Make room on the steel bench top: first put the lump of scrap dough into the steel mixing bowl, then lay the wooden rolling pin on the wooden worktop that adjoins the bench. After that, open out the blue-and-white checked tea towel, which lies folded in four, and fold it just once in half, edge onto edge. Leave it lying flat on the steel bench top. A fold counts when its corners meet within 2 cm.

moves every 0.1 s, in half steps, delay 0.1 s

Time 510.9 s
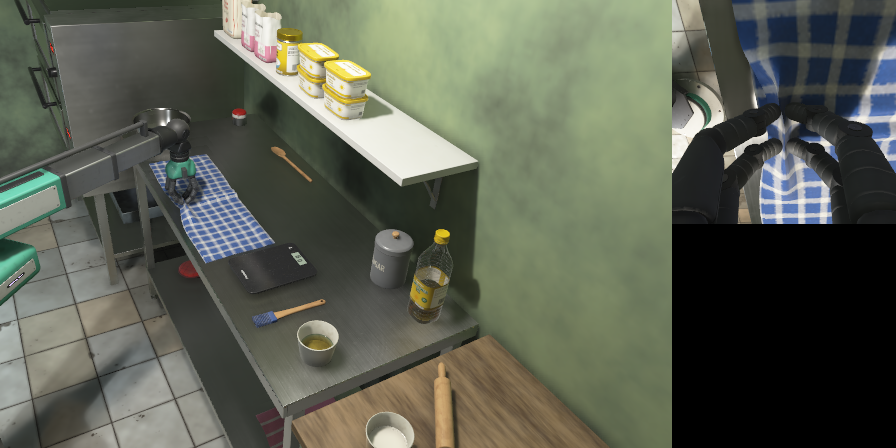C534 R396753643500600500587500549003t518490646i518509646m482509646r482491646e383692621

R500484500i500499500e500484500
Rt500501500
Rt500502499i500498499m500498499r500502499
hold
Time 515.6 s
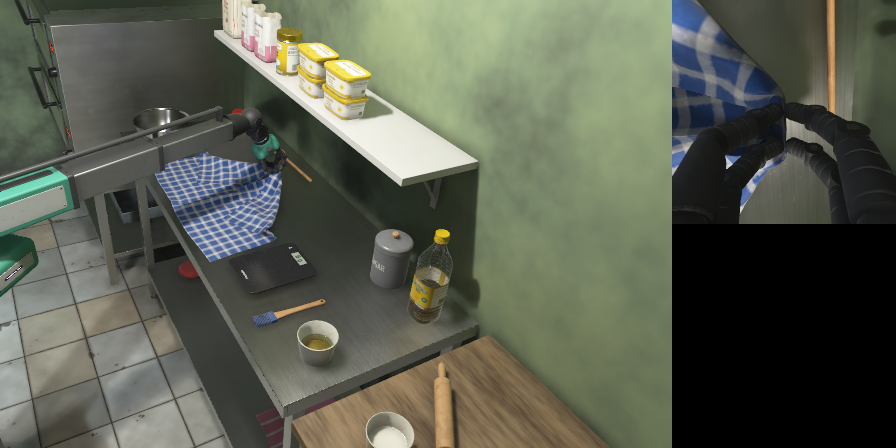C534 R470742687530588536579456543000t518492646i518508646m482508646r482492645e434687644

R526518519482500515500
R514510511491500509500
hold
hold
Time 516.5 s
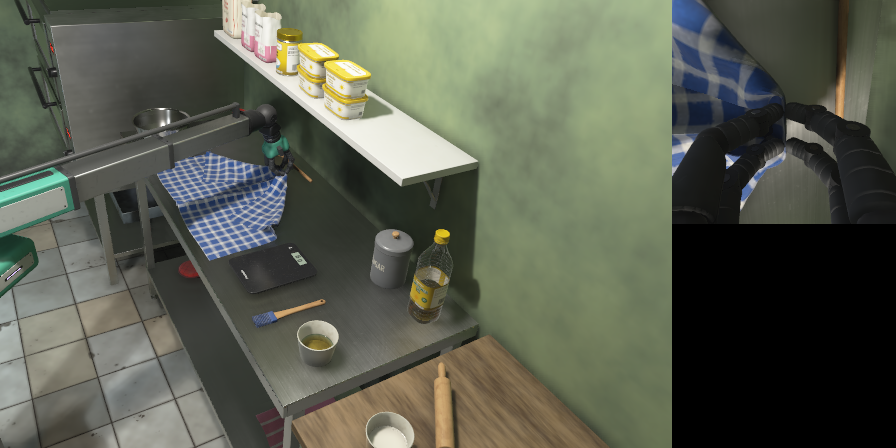C534 R475746690523594526582467547000t518492646i518508646m482508646r482492645e445688655

R500536500e500536500
R500528500e500528500
hold
hold
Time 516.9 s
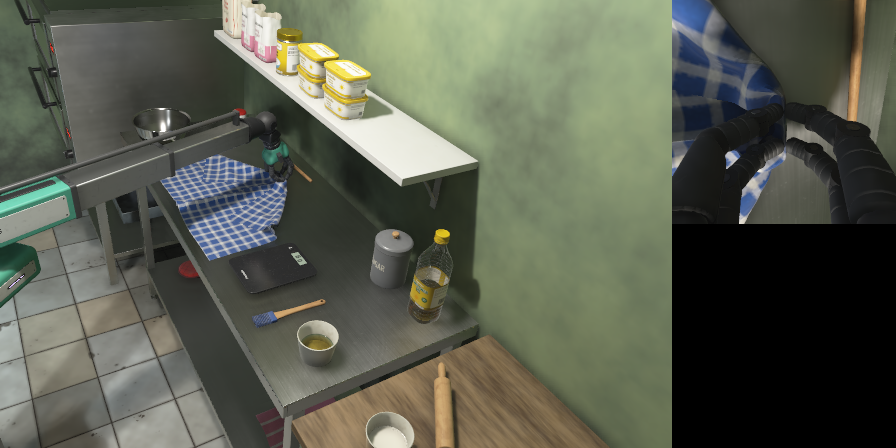C534 R475752690523594526582467547000t518492646i518508646m482508646r482492645e445695655

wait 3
Rt500507497i500489495m500488495r500511495
Rt500498499i500499498m500499498r500501498
Rt500491500i500509500m500508500r500491500
Rt500489501i500511501m500511501r500489501
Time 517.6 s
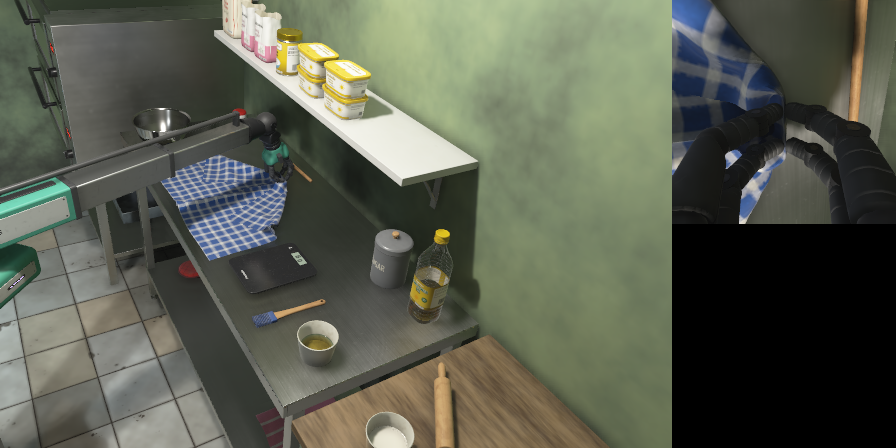C534 R475752690523594526582467547000t518492646i518508646m482508646r482492645e445695655

Ri500511502r500489502
Ri500505501r500495501
hold
hold
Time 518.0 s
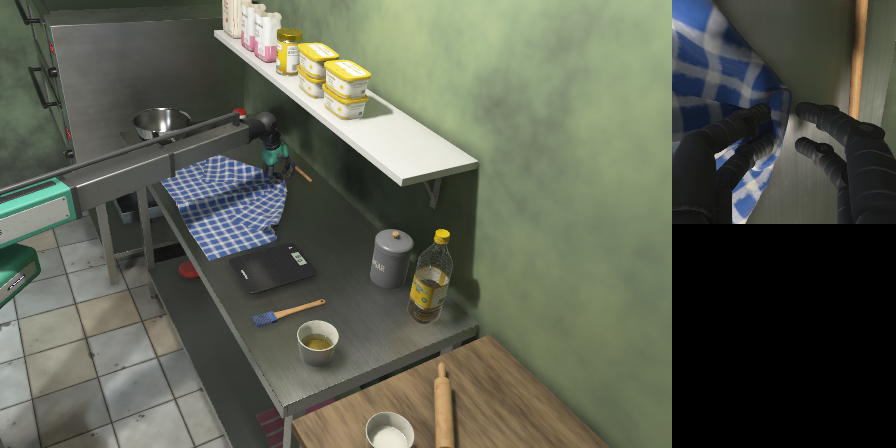C534 R475752690523594526582467547022t518481647i518519647m482519646r482481646e445695655

hold
R521496512503500497500t500494500i500506500m500506500r500494500
R539492522507500492500t500492500i500508500m500508500r500492500
R534480517517496484500i500507500
R520464506527494472500
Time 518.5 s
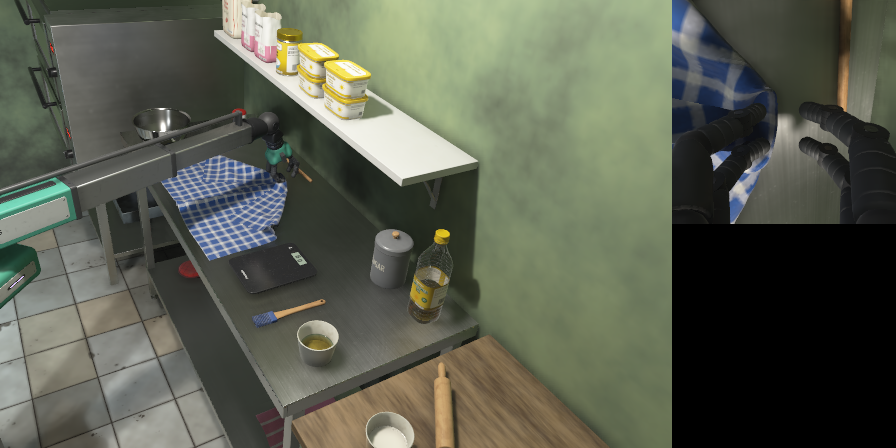C534 R479751693525592529581463546031t518476647i518523647m482523647r482477646e447695656

R509450496532492468500
R499450487531488473500
R476476467518478492500
R455504450503466512500
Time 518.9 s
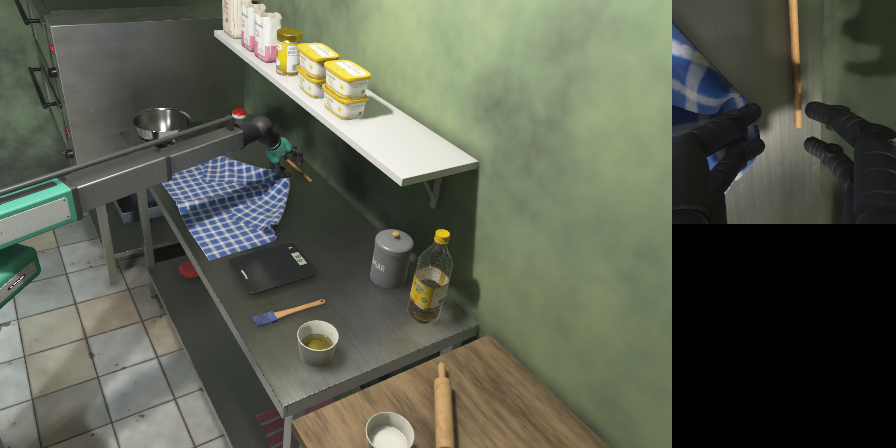C534 R482742693540577550568438540038t518473647i518527647m482527647r482473646e441695644

R449518446496460524500
R449520446493460527500
R448512449495460528500
R447504447498462529500
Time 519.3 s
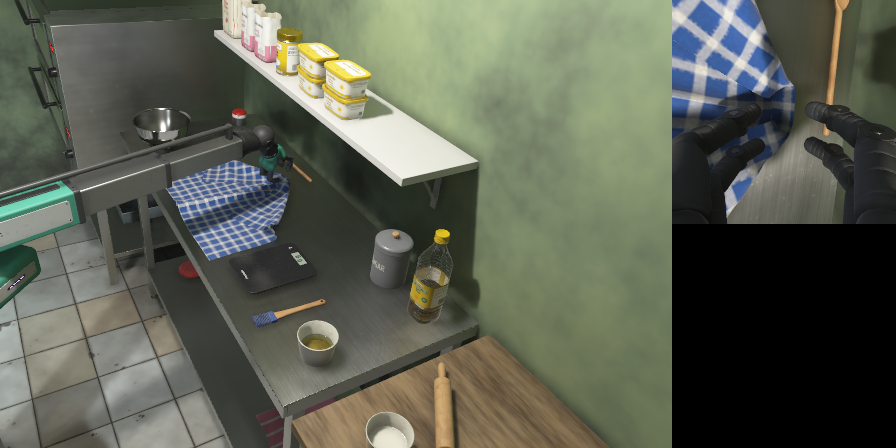C534 R471744682514581557562448559038t518473647i518527647m482527647r482473646e444695629

R449496446500460529500
R449488446504460529500
R449480446507462530500
R449472446509462529500
